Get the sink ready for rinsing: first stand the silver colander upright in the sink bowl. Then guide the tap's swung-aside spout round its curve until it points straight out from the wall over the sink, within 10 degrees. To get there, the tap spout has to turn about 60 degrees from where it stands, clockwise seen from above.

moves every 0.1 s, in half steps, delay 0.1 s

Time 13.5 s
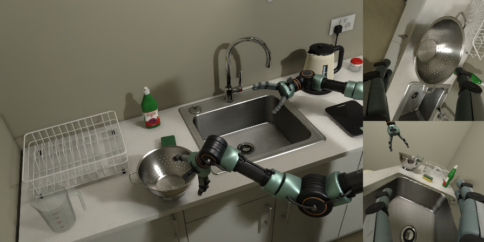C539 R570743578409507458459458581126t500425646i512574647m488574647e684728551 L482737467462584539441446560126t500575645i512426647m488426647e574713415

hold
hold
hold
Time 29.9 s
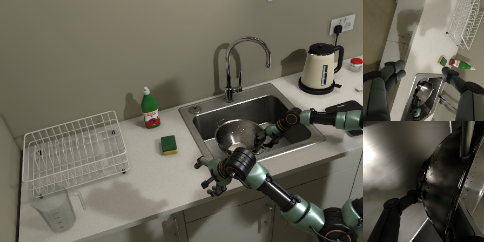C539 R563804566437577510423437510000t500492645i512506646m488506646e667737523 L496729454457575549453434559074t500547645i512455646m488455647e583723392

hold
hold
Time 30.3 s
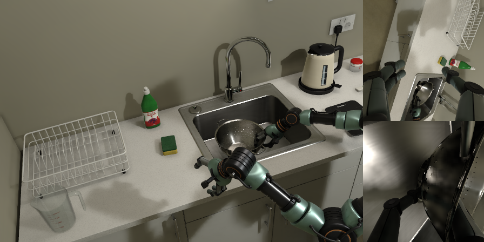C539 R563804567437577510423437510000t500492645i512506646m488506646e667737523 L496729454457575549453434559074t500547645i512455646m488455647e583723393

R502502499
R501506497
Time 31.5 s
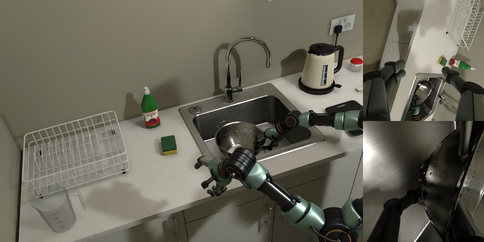C539 R562807567438577510423437510000t500492645i512506646m488506646e665737523 L496729454457575549453434559074t500547645i512455646m488455647e583723393

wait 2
R504498499499500503500i500486493m500486493
Rt500510495i500493497m500493497
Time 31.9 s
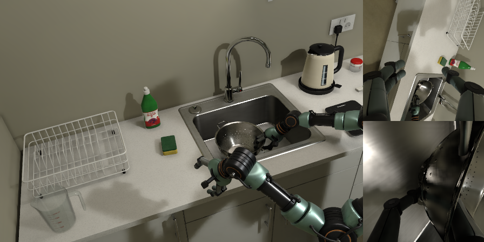C539 R562807567437577510423437510000t500492645i512506646m488506646e665737523 L496729454457575549453434559074t500547645i512455646m488455647e583723393

R504496499t500499500i500500501m500501500
R504496499501500502500t500498500i500502500m500501500
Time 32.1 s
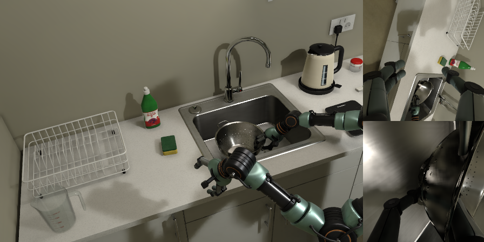C539 R563807567437577510424436510000t500492645i512507646m488507646e665737523 L496729454457575549453434559074t500547645i512455646m488455647e583723393

Rt500498500i500503500m500503500
Rt500497500i500504500m500504500
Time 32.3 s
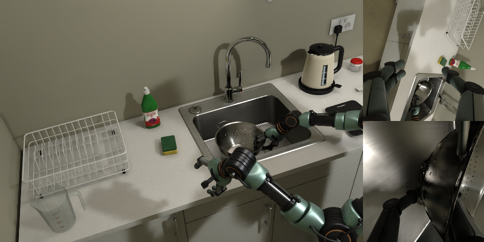C539 R563807566437577510424436510002t500489645i512508647m488508646e666737523 L496729454457575549453434559074t500547645i512455646m488455647e583723393

Rt500491500i500510500m500510500
Rt500483500i500516499m500520500
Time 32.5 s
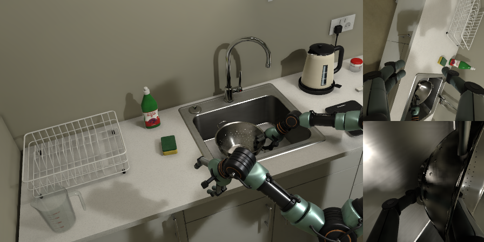C539 R563807566437577510424436510006t500488645i512511647m488510646e666737523 L496729454457575549453434559074t500547645i512455646m488455647e583723393

Rt500479500i500524498m500524499
R503496501t500485500i500521499m500517500
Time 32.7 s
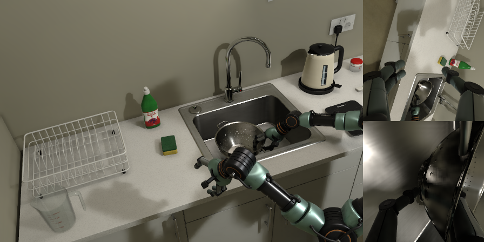C539 R563807566437577510424436510026t500478645i512519646m488521646e666737523 L496729454457575549453434559074t500547645i512455646m488455647e583723393

Ri500511500m500508500
Ri500502501
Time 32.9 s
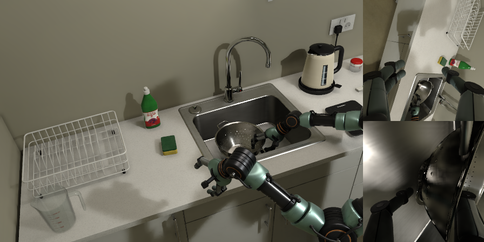C539 R563807567437577510424436510048t500468645i512533646m488532646e666737523 L496729454457575549453434559074t500547645i512455646m488455647e583723393

R504492499t500491500i500507501m500508500
R506484498t500484500i500514500m500515500
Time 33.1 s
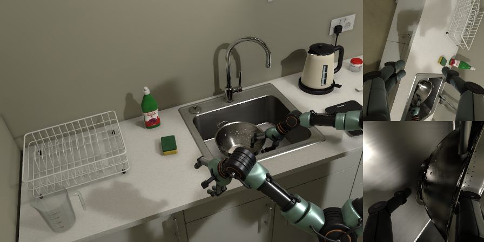C539 R563807567437577510424436510050t500466645i512534646m488533646e666737523 L496729454457575549453434559074t500547645i512455646m488455647e583723393

R511468500t500486500i500513500
R515454501m500509500
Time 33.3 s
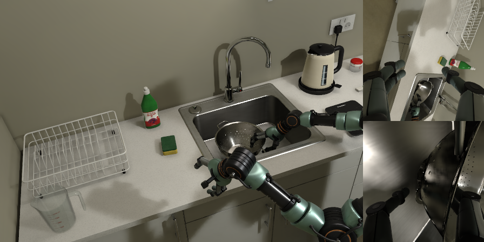C539 R563806566437577510424436510063t500460646i512540647m488539646e667737523 L496729454457575549453434559074t500547645i512455646m488455647e583723393

R522438502503496501500
R530424506506492500500
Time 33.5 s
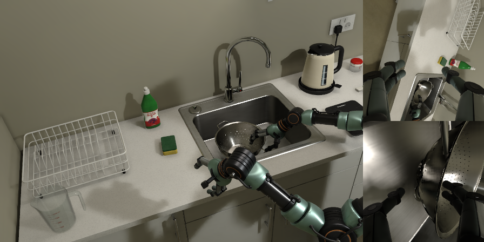C539 R565800567437577510424436510078t500452645i512547646m488547646e671739522 L496729454457575549453434559074t500547645i512455646m488455647e583723393

R535412513510486498500
R539404520513480495500
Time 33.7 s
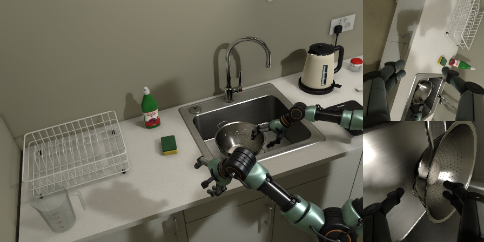C539 R568792567436576511424436506079t500451645i512547646m488548646e676740523 L496729454457575549453434559074t500547645i512455646m488455647e583723393

R540402528517474494500
R538402535521470494500
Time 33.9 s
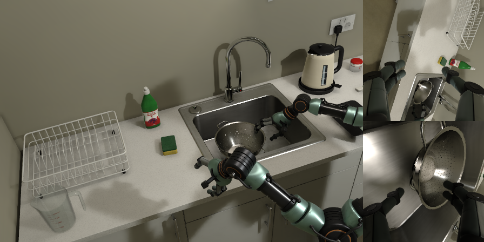C539 R571785569437577510423437499079t500451645i512548646m488548646e678740524 L496729454457575549453434559074t500547645i512455646m488455647e583723393

R534404541522468496500
R534402545522468496500
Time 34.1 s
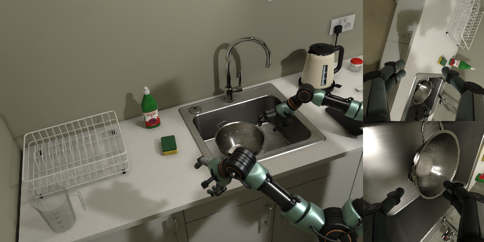C539 R575775572437577509422439486079t500451645i512548646m488548646e681739529 L496729454457575549453434559074t500547645i512455646m488455647e583723393

R531402550524468495500
R530402551523468494500
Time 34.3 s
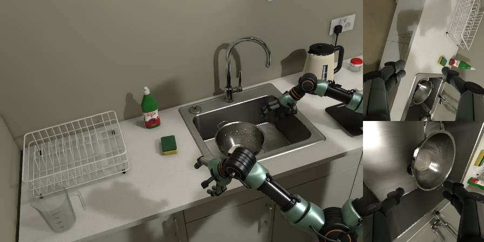C539 R578765577438578508424441473079t500451645i512548646m488548646e684736537 L496729454457575549453434559074t500547645i512455646m488455647e583723393

R528400552523468494500
R526398552524468495500
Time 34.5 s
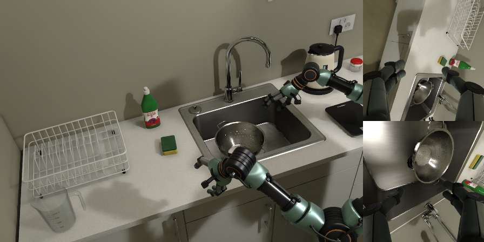C539 R582753583439579508427447456079t500451645i512548646m488548646e687730549 L496729454457575549453434559074t500547645i512455646m488455647e583723393

R525402550524470495500
R525400550523470494500
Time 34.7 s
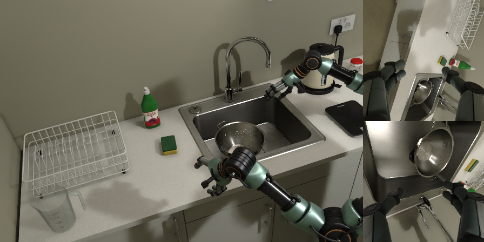C539 R584743589439579508432453444079t500451645i512548646m488548646e688725556 L496729454457575549453434559074t500547645i512455646m488455647e583723393

R522398549523470494500
R520402548522470496500
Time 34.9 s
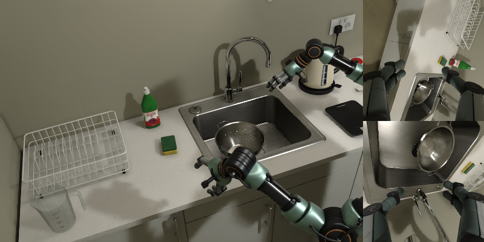C539 R586735593440579508436458436079t500451645i512548646m488548646e688721560 L496729454457575549453434559074t500547645i512455646m488455647e583723393

R515404548523470498500
R514408548525470497500
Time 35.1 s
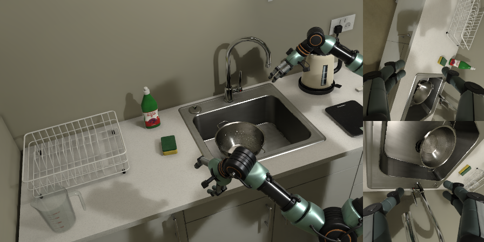C539 R588725598440580508443464426079t500451645i512548646m488548646e688715566 L496729454457575549453434559074t500547645i512455646m488455647e583723393

R507406548525470499500
R501412549523470500500
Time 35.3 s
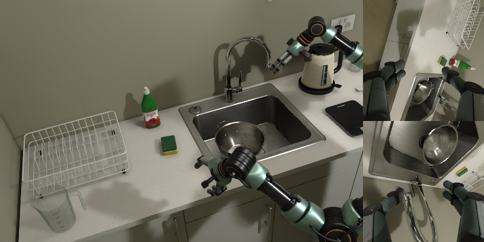C539 R589715603440580508451472417079t500451645i512548646m488548646e686710570 L496729454457575549453434559074t500547645i512455646m488455647e583723393

R494418547522470502500
R489420547522470502500
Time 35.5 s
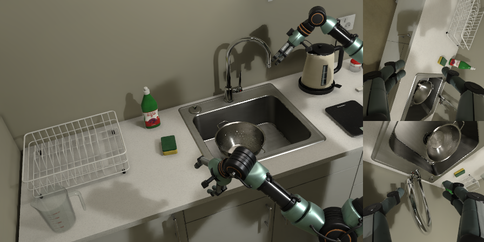C539 R589704610439579508463480409079t500451645i512548646m488548646e681703574 L496729454457575549453434559074t500547645i512455646m488455647e583723393

R487432539520474503500
R485440533518478504500
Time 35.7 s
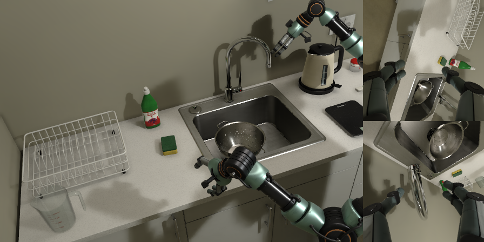C539 R588697615437577507473487405079t500451645i512548646m488548646e676699575 L496729454457575549453434559074t500547645i512455646m488455647e583723393

R487458524514484503500
R493470515509490501500
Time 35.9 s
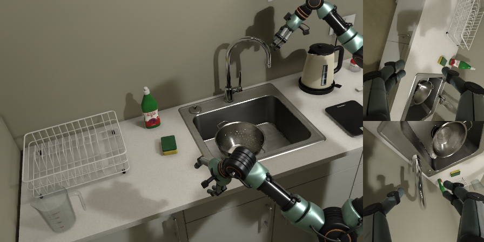C539 R586691618436576507480492402079t500451645i512548646m488548646e672696576 L496729454457575549453434559074t500547645i512455646m488455647e583723393

R498484507504494500500
hold
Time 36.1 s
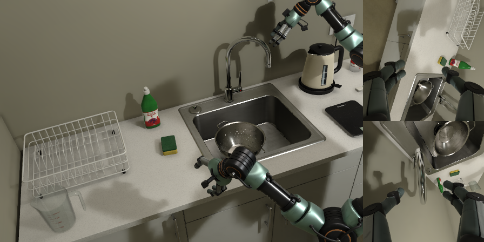C539 R585690619435576506483494402079t500451645i512548646m488548646e671695576 L496729454457575549453434559074t500547645i512455646m488455647e583723393

hold
hold
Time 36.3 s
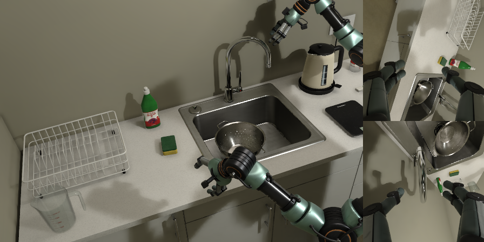C539 R585689620435576506484495401079t500451645i512548646m488548646e670694576 L496729454457575549453434559074t500547645i512455646m488455647e583723392

hold
hold
R500500496
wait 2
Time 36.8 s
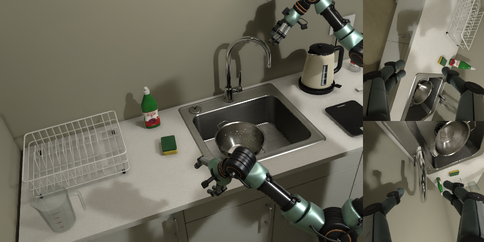C539 R585689619435576506484495401079t500451645i512548646m488548646e670695576 L496729454457576549453434559074t500547645i512455646m488455647e583723392

hold
R499502498t500508500i500493500m500493500
R493508498t500513500i500488500m500488500
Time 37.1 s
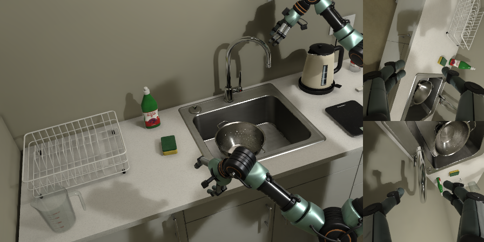C539 R585689619435576506484495401079t500451645i512548646m488548646e670695576 L496729454457575549453434559074t500547645i512455646m488455647e583723392

R485518499500502500500i500488500m500488500
R477524502t500511500i500488500m500488500
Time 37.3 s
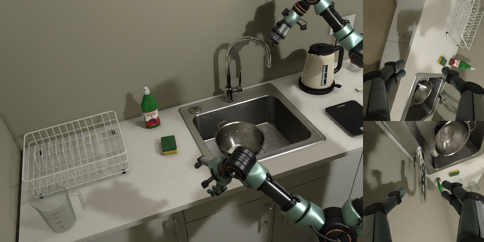C539 R584691619435576506484495401063t500460645i512540646m488540646e669696575 L496728454457575549453434559074t500547645i512455646m488455647e583723393

R475526503499502498500t500511500i500488500m500488500
R473526502t500502500i500498500m500498500
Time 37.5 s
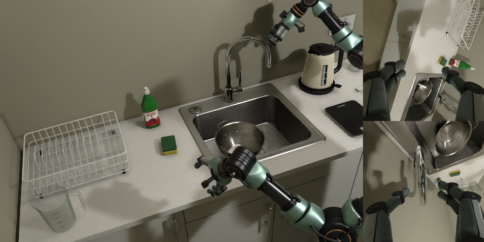C539 R581694620435576507483494402051t500466646i512534647m488534646e667696574 L496729454457575549453434559074t500547645i512455646m488455647e583723393

R477524502t500507498i500495499m500495499
R483520500t500506500i500494500m500494500
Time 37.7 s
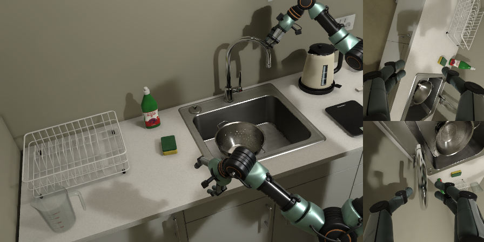C539 R578697620436577506483494402045t500469646i512531647m488531647e664697573 L496729454457575549453434559074t500547645i512455646m488455647e583723393

R489512500t500512500i500488500m500488500
R493508498t500510501i500489501m500489501
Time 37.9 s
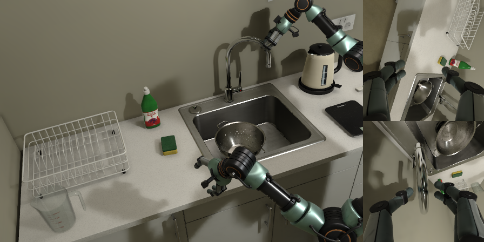C539 R576699621436576507483494402036t500474645i512527646m488527646e663698572 L496729454457575549453434559074t500547645i512455646m488455647e583723392

Rt500510500i500489500m500489500
Rt500505499i500496499m500496499
